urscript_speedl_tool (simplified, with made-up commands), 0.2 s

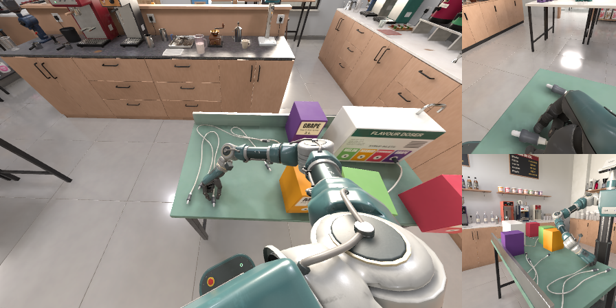R -81 672 267, 11 79 -60, -99 4 -12, 10, tips 15 29 124, 16 64 125, 6 44 74, -10 40 66, -22 39 59. Base. Camera 686, 0 80 61, 100 0 0

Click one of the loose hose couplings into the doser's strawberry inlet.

speedl(in_tool([0.000, 0.000, 0.000, 0.00, 0.00, 0.00]), a=5)
rq_move(255)
set_thumb([0.006, 0.040, -0.012])
set_index([0.010, -0.036, -0.014])
set_middle([0.001, 0.002, -0.018])
set_ring([0.000, 0.005, -0.011])
set_little([0.004, 0.000, -0.010])
set_base([0.000, 0.000, 0.00])
